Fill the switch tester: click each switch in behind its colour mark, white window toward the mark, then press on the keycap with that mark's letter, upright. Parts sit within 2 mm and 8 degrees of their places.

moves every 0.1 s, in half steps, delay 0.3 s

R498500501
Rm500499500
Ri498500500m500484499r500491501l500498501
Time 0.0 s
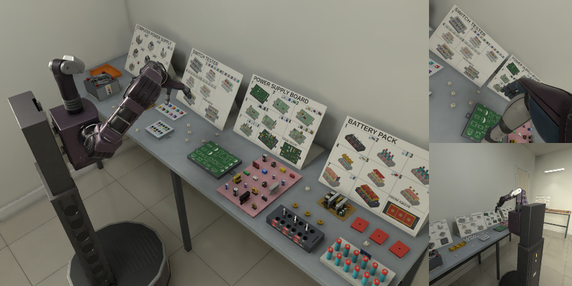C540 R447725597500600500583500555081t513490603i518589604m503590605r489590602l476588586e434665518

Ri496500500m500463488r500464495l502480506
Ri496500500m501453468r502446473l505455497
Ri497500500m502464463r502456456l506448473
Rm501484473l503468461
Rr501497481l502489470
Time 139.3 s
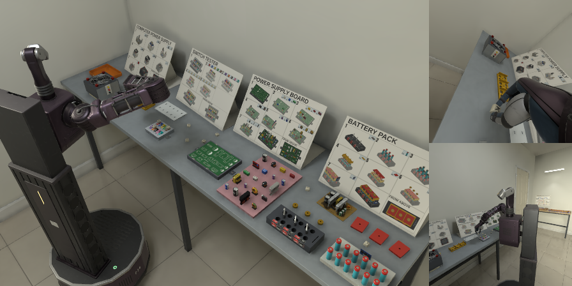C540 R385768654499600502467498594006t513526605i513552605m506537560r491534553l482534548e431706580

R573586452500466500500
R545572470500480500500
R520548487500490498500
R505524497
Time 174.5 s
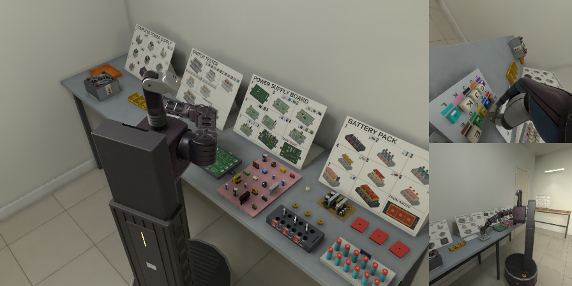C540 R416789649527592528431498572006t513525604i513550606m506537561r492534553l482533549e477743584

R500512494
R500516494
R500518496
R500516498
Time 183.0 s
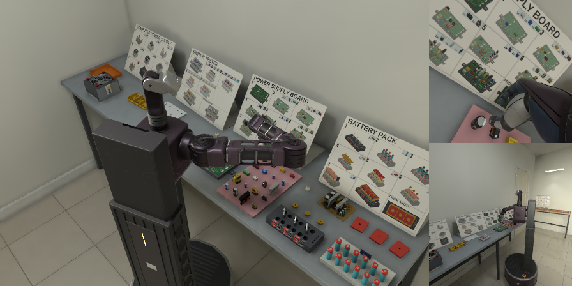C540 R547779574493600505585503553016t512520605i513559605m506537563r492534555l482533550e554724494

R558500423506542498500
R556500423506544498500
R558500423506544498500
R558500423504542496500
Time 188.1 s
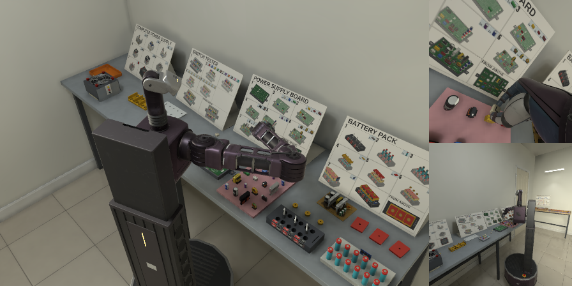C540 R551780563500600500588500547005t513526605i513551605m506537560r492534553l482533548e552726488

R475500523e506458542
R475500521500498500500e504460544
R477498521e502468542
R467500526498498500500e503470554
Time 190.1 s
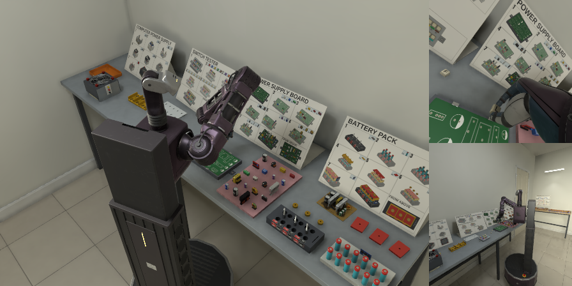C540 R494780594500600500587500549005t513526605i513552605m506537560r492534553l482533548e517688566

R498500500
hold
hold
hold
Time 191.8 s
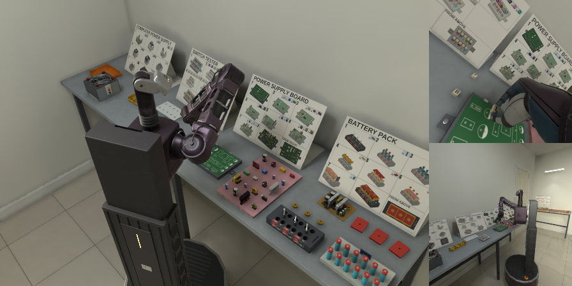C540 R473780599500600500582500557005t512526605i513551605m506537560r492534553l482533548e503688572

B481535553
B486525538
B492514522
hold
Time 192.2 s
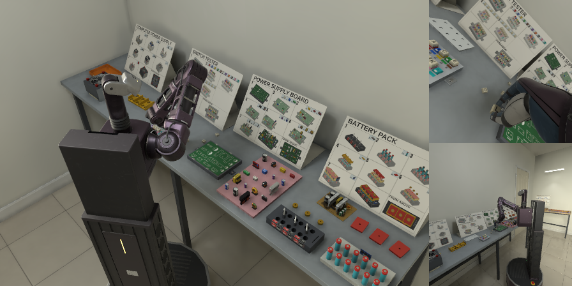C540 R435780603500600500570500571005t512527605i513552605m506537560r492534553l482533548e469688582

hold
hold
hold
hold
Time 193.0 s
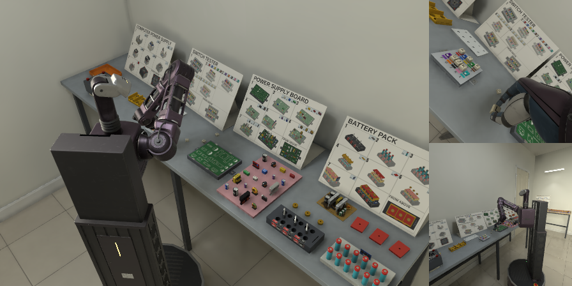C540 R425780603500600500566500575005t512527605i513552605m506537560r492534553l482533548e456688585

E544508
E578515
E610521
E632526
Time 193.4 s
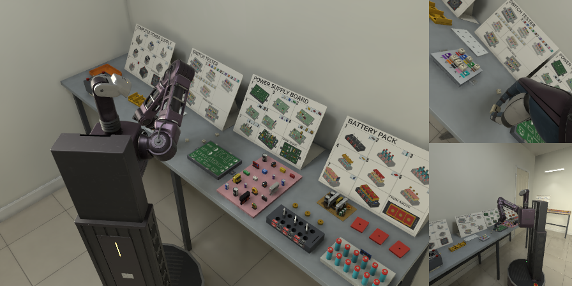C540 R425780603500600500566500575005t512527605i513552605m506537560r492534553l482533548e456688585

E641527
E636526
E618523
E589517
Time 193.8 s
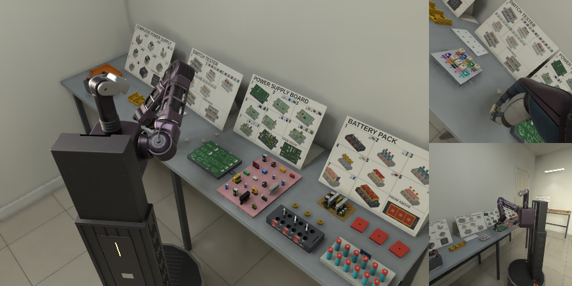C540 R425780603500600500566500575005t512527605i513552605m506537560r492534553l482533548e456688585

E553510
hold
hold
hold
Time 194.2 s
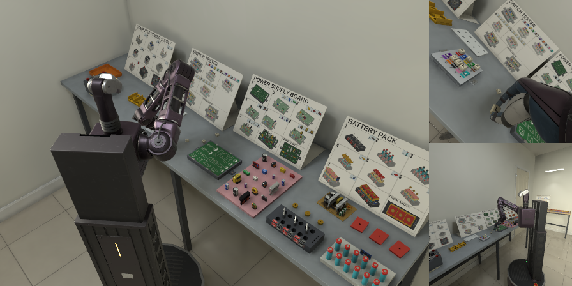C540 R425780603500600500566500575005t512527605i513552605m506537560r492534553l482533548e456688585

hold
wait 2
R493502511502502502500
R490506528504502503500
R481514557509504507500
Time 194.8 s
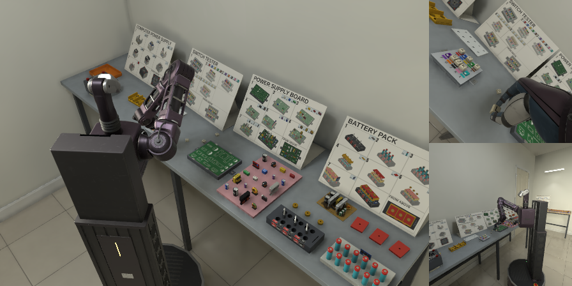C540 R425780603500600500566500575005t512527605i513552605m506537560r492534553l482533548e456688585

R475522582512508511500
R469528601514510512500
R466530607516510514500e494566527
R470528593516508512500
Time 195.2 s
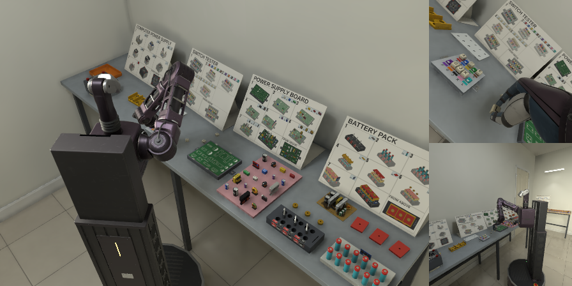C540 R422782611497600504568499574005t512527605i513552605m506537560r492534553l482533548e456690586

R477524568513506508500
R487518538509502505500
R492510517
R497506504502500502500
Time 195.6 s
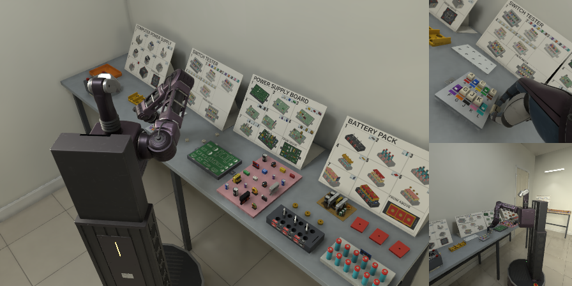C540 R417787630489599513572499569005t512527605i513552605m506537560r492534553l482533548e454701591

hold
hold
hold
R497500496
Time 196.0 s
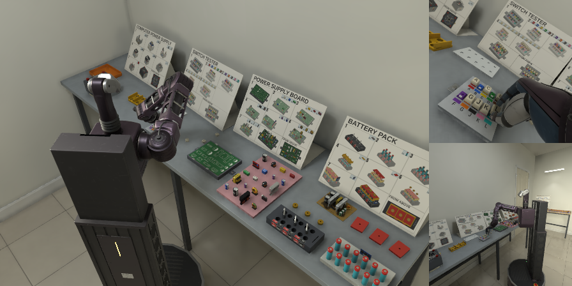C540 R415790634488598516573498568005t512527605i513552605m506537560r492534553l482533548e453706592

R497504496500502500500
R497510496
R498512498500502500500
R498512498
R498510498
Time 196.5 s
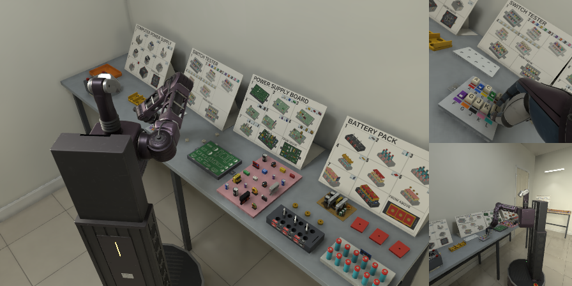C540 R415790634488598516573498568005t512527605i513552605m506537560r492534553l482533548e453706592

R498506498
Rt500502499
R498500498t500501500i500499500
Rt500498500i500501500
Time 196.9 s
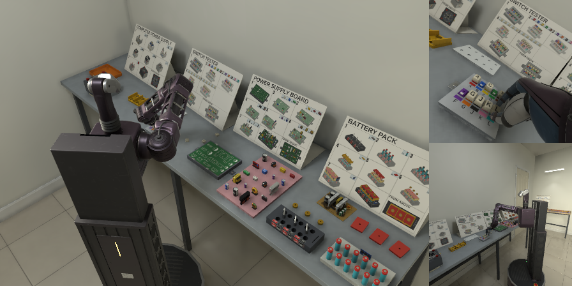C540 R415793634488598516574498568005t512527605i513552605m506537560r492534553l482533548e452708593

Rt500496500i500503500
Rt500495500i500504500
hold
Ri500501500m500500501r500500501l500500501
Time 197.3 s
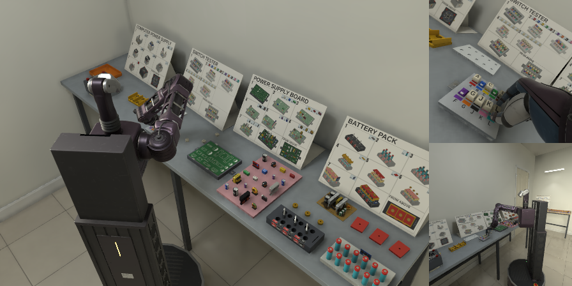C540 R415793634488598516574498568007t512525605i513553605m506537560r492534553l482533548e452708593

hold
Ri500501500m500500502r500500502
Rl500500501
R498496498
R498492498
R500488498
R500482498
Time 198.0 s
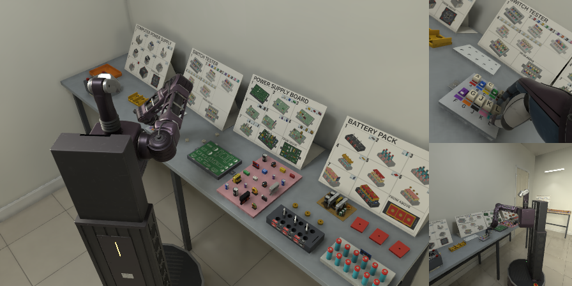C540 R415793634488598516574498568013t512522605i513557605m506537562r492534555l482533550e452708593

R498480498496500501500
R491484493486500502500
R487490490478498505500
R487494490476496505500
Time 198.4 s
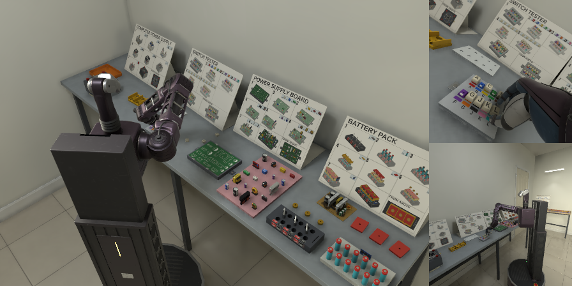C540 R415790633488598516574498568013t512522605i513557605m506537562r492534555l482533550e453706592

R489496491480498505500e500494498
R493498493488498504500
hold
hold
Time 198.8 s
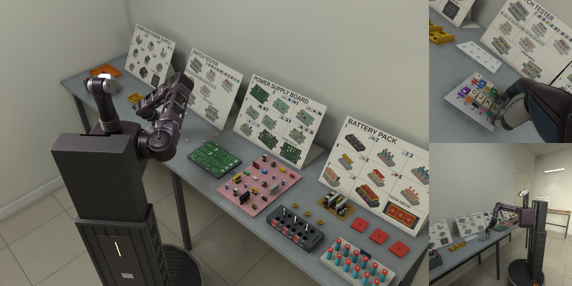C540 R413789632485599502573510568013t512522605i513557605m506537562r492534555l482533550e454705592

hold
R498502500
R498506500
R498512500
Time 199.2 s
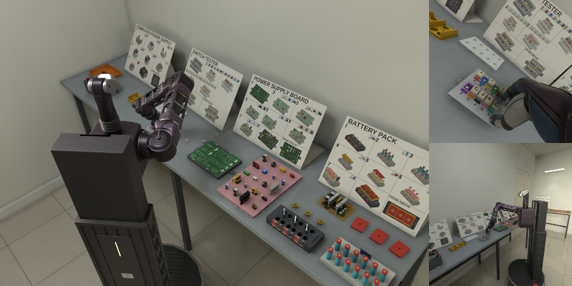C540 R412789631483599499572513568013t512522605i513557605m506537562r492534555l482533550e454705592

R500514500
R498518498
R497518496
R497520496
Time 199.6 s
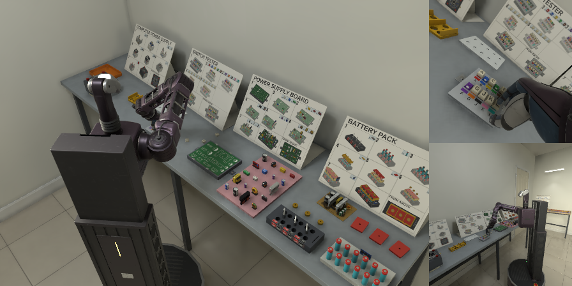C540 R412790631484599499572513568013t512522605i513557605m506537562r492534555l482533550e453706592

R497522496i499502501e503520504
Re503520504
R495520495496500501500i499504502
hold
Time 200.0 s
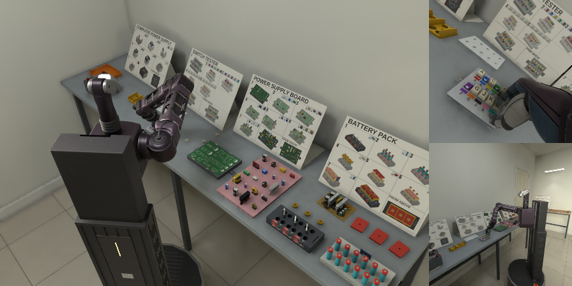C540 R413791632484599500572511568011t512522605i513554604m506537562r492534555l482533550e453707592

Ri498506502
hold
R497512494t500498500i498509502
R503498494i498510502
R523488489496502499500i499510501
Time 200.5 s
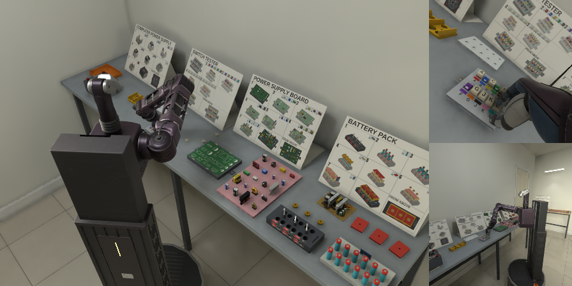C540 R413791632484599501572511568011t512522605i513554605m506537562r492534555l482533550e454708592

R554482485497504496500i499510501
R586482478501504492500i500502500
R611490471501504490500i501496499e575478470
R625496469500506488500i501494499e582480463
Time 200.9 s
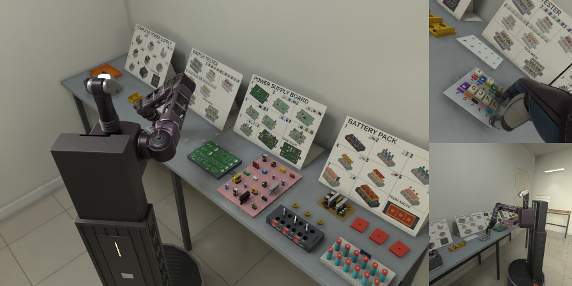C540 R415790631485599499573512568018t512520605i512563606m506537562r492534555l482533550e455707592

R631498468500506488500e583484457
R633498468500506488500e582486451
R631498466500506488500e581490445
R617504470500506488500e572500448
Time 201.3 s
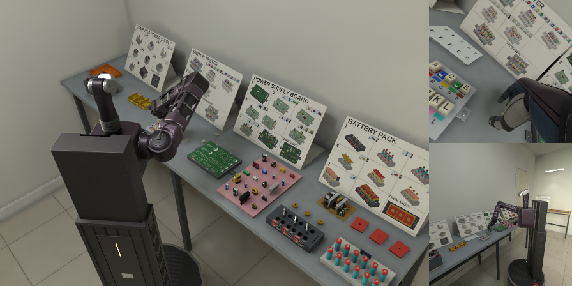C540 R438788626492600500576506565016t512520605i513560605m506537562r492534555l482533550e469702586

R594512475501504490500e565520455
R562520484501502492500e548532469
R533526492
R512524496
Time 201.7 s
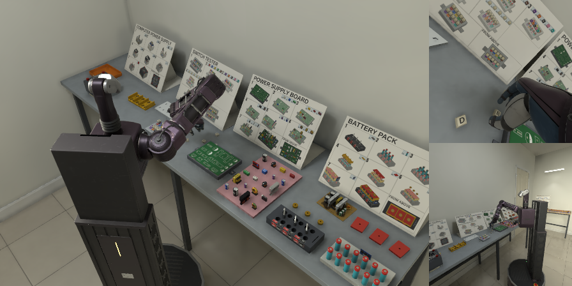C540 R465789619499600501578500562016t512520605i513559605m506537562r492534555l482533550e489702574

hold
hold
hold
R498502498
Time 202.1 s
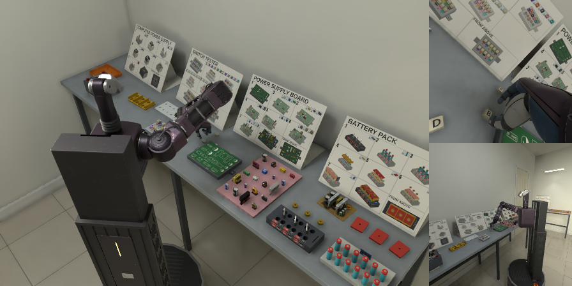C540 R469793618501600501578498562016t512520605i513559605m506537562r492534555l482533550e492706572

R496508499
R496518499500498500500
R496524499
R498526498
R498522498e503524504
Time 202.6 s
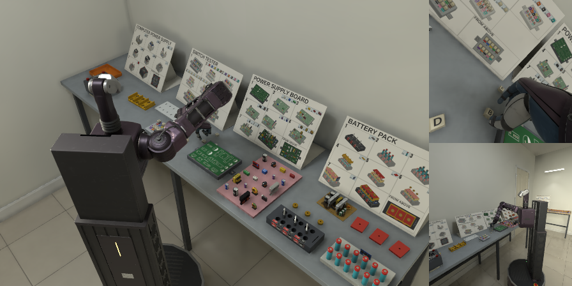C540 R469795618501600501578498562016t512520605i513559605m506537562r492534555l482533550e492707573

R498516498e508524499
R498510498t501506500i500494500e511520494
Ri500490500
Rt500506500i500494500
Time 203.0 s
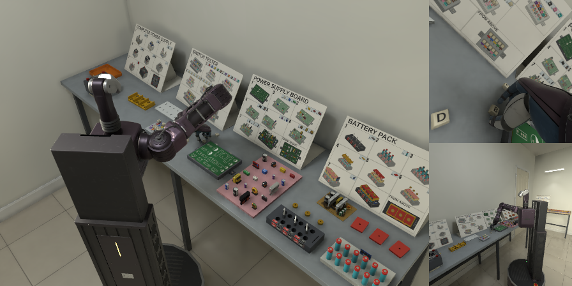C540 R469799618501600501578498563016t512520605i513559605m506537562r492534555l482533550e491710574

Rt500506500i501494500
Rt500503499i501497499
Rm500500499r500500499l501500499
R498496498i500497499
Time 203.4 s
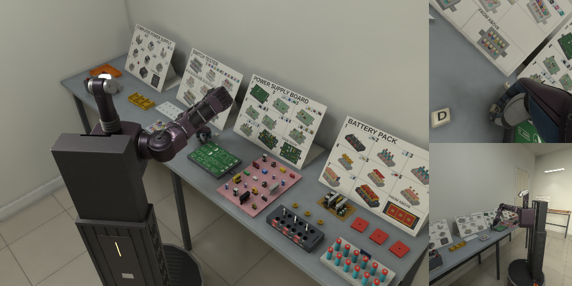C540 R469800618501600501578498563007t513525605i513552606m506537562r492534555l482533550e493713573

R496486501r500500498
R490470503m500500499l500500499
R472448516500498500500
R451436529
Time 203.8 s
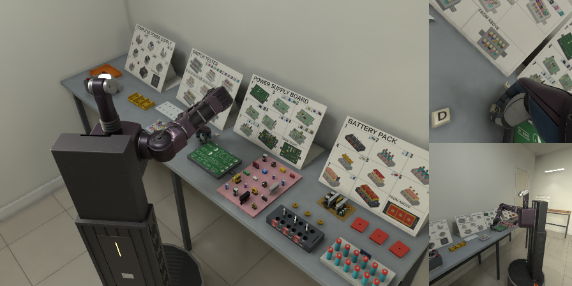C540 R469799618501600501578498563006t513526605i513551606m506537561r492534554l482533549e493713573

R423448545500496498500e445470540
R403470557500496498500e421484557
R388488566500496500500e398494566
R386496568500496500500e387494562
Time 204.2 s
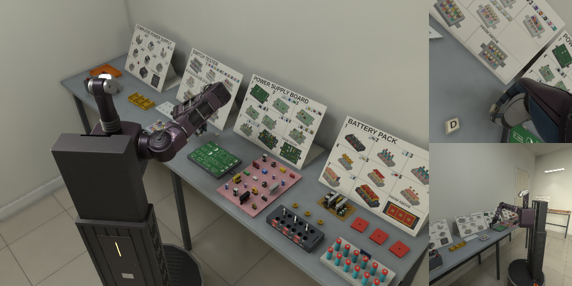C540 R463790622501600501577498563006t513525605i513551606m506537560r492534553l482533548e491708574

R384498568502496500500e384504554
R386498568502496500500e391516543
R388498566500494502500e398526534
R393498563
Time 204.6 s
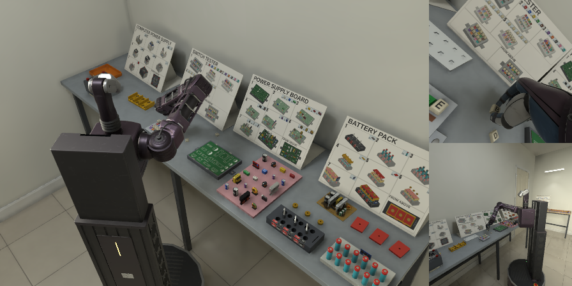C540 R439788637502600501575498566006t513525605i513551606m506537560r492534553l482533548e466706588

R412498550502496500500
R432500537
R462506521502498500500
R483512510
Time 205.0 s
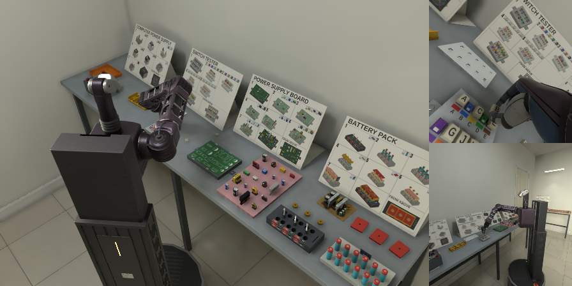C540 R420788648501600500574499567006t513525605i513551606m506537560r492534553l482533548e451710593

R496510503
hold
hold
hold
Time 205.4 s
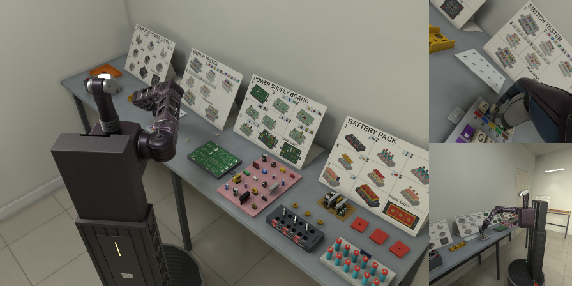C540 R413789652502600501573498568006t513525605i513551606m506537560r492534553l482533548e442715595

R500502498502502500500
R500504498
R498510498500504500500
R498514498
R498514498
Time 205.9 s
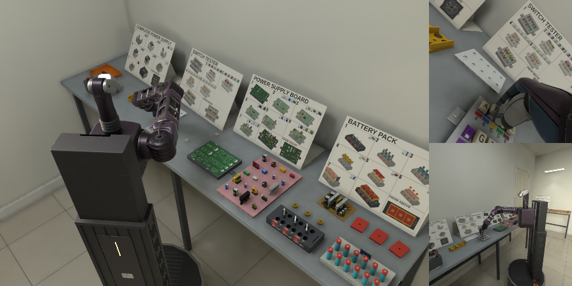C540 R413790652502600502573498568006t513525605i513551606m506537560r492534553l482533548e442716595

R500512498
hold
R500504498i500498500
Rt500501500i500499500
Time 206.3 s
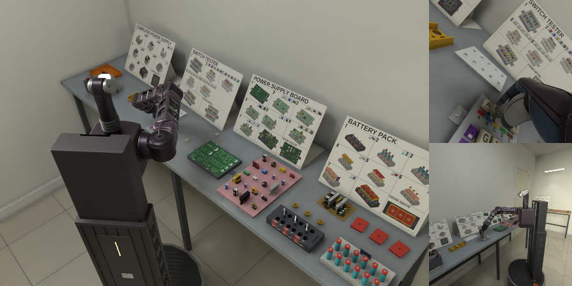C540 R413793652502600501575498567006t513525605i513551606m506537560r492534553l482533548e441718595

R498500498t500499500i500501500
Rt500496500i500503500
Rt500495500i500504500
Rt500497500
Rt500499500i500503500m500500501r500500501l500500501
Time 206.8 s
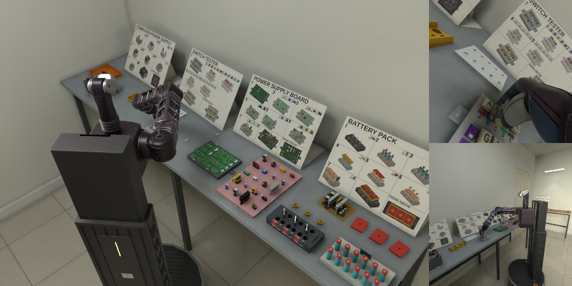C540 R413793652502600501575498567007t513525605i513552606m506537560r492534553l482533548e441719595

Rt500501500
Rr500500502
R500496500m500500501l500500501
hold
R500492498
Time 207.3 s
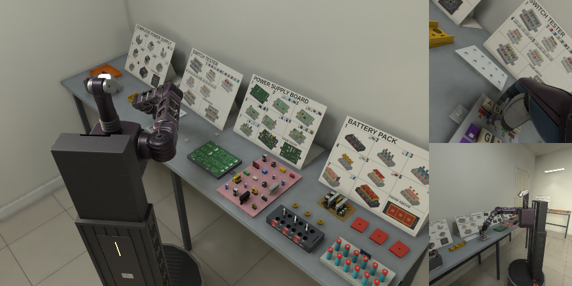C540 R413793652502600501574498567012t512522605i513556606m506537561r492534555l482533549e441719595

R498488498
R498482498
R496478497498500502500
R493482491493500509500
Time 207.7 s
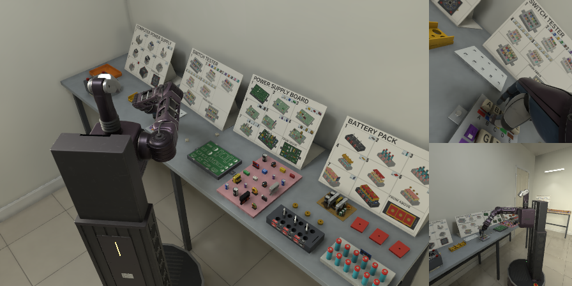C540 R414792652502600501574498567012t513522605i513556606m506537562r492534555l482533550e441718595

R488488487486500514500
R486494488486500516500
R488498489488500514500
R493498491
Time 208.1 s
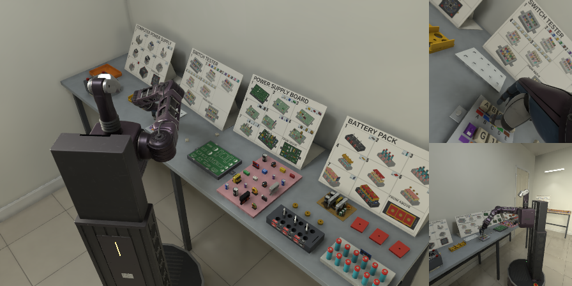C540 R413789651498600499574503567012t513522605i513556606m506537562r492534555l482533550e442716595

hold
hold
hold
R498502500
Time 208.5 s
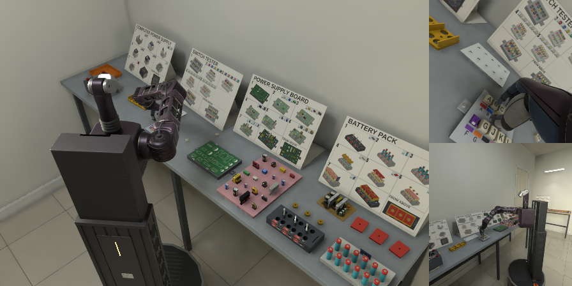C540 R411789649490599491574513566012t513522605i513556606m506537562r492534555l482533550e445716595

R498506500
R498512500
R500516498
R500518498
R499520496
